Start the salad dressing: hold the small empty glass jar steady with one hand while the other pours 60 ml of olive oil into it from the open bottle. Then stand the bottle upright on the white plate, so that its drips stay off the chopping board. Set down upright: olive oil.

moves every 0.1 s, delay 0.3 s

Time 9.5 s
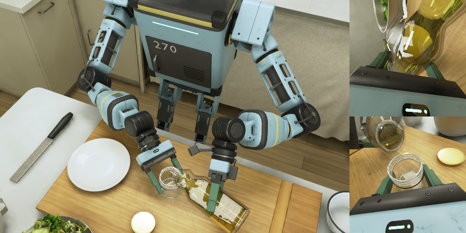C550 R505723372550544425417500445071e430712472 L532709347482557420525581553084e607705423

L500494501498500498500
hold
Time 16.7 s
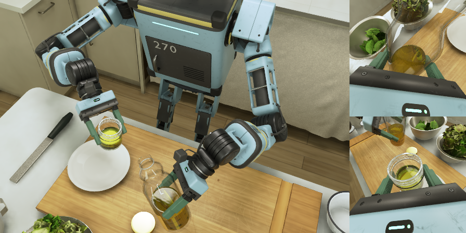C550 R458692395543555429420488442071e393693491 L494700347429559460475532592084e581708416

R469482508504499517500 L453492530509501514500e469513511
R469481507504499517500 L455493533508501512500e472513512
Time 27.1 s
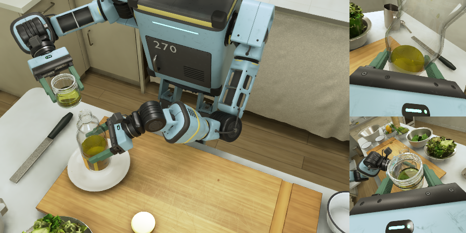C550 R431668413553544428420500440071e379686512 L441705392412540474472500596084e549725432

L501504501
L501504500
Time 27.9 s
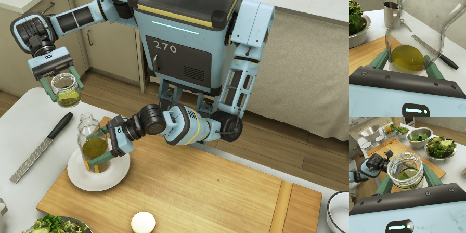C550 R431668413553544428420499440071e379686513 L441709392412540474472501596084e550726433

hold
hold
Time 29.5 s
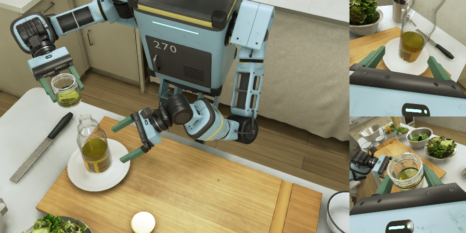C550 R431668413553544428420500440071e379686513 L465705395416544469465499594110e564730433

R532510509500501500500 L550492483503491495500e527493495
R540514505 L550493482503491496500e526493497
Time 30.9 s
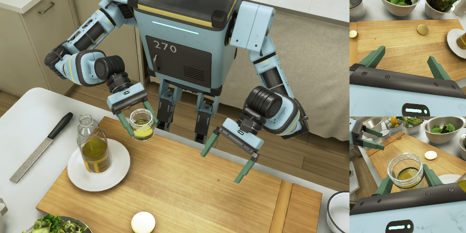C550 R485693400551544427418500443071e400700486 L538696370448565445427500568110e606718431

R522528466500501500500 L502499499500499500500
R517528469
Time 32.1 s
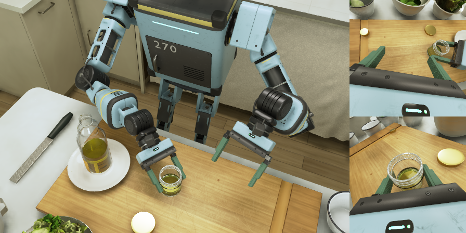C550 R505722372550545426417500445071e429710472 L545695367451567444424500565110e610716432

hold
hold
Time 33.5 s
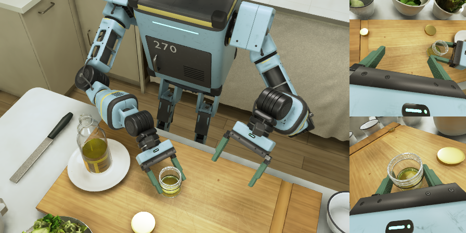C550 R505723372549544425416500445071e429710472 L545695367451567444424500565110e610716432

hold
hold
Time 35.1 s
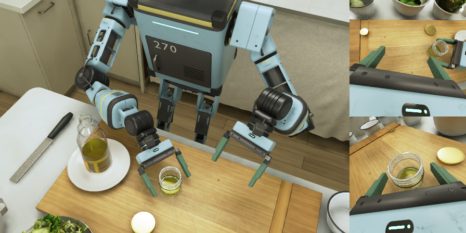C550 R504723373549544425416500445110e429710472 L545695367451567444424500565110e610716432

R482491531508507504500
R485489529511509505500
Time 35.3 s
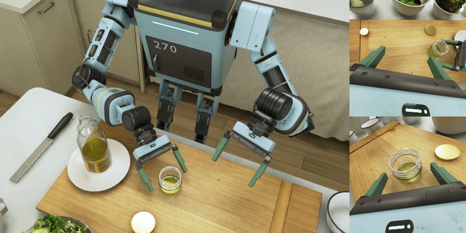C550 R501722378548545425416500446110e425711474 L545695367451567444424500565110e610716432

R490486528512509506500
R493484527512509506500
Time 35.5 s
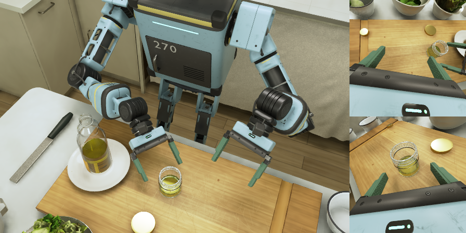C550 R496720385545549425414500449110e420713478 L545695367451567444424500565110e610716432

R497484523511509505500
R501486519509508504500
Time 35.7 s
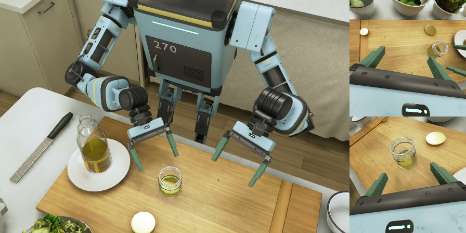C550 R493718391537557427411501455110e418711479 L545695367451567444424500565110e610716432

R503489514507505503500
R502493510505503503500
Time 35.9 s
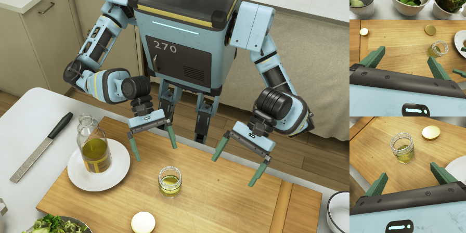C550 R492714397530565430408501461110e417709477 L545695367451567444424500565110e610716432

R501497505
hold
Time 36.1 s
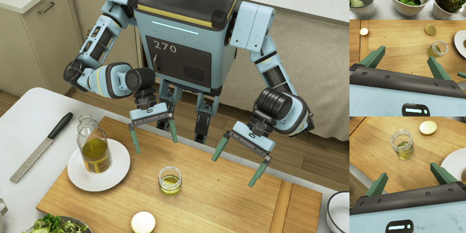C550 R492711401524569432406500467110e419706474 L545695367451567444424500565110e610716432

R500500500
hold
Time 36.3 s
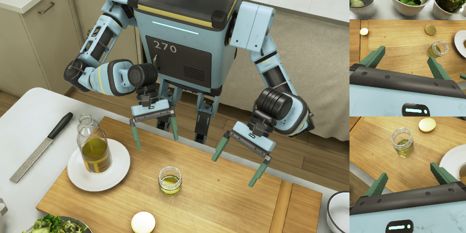C550 R493710402522572434405499468110e420704473 L545695367451567444424500565110e610716432

hold
hold
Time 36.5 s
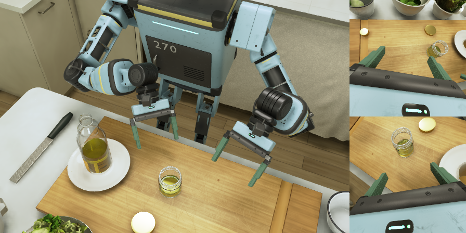C550 R493710402522572434405499468110e420704472 L545695367451567444424500565110e610716432

hold
hold
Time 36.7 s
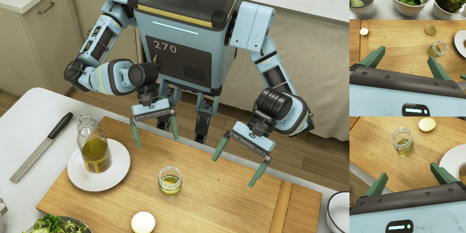C550 R493710402522572434405499468110e420704472 L545695367451567444424500565110e610716432

hold
hold
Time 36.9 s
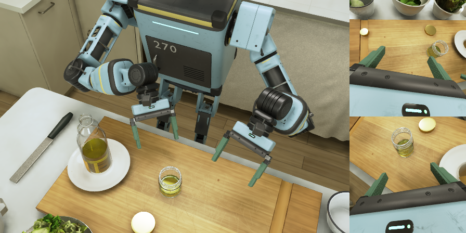C550 R493710402522572434405499468110e420704472 L545695367451567444424500565110e610716432

hold
hold
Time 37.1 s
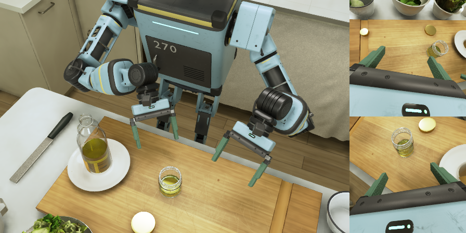C550 R493710402522572434405499468110e420704472 L545695367451567444424500565110e610716432

hold
hold
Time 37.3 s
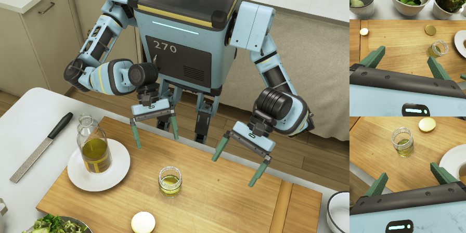C550 R493710402522572434405499468110e420704472 L545695367451567444424500565110e610716432

hold
hold
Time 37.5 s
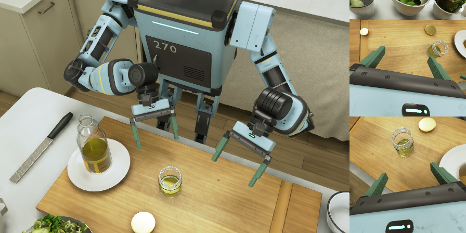C550 R493710402522572434405499468110e420704472 L545695367451567444424500565110e610716432

hold
hold
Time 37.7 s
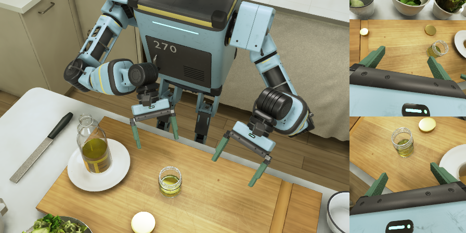C550 R493710402522572434405499468110e420704472 L545695367451567444424500565110e610716432

done
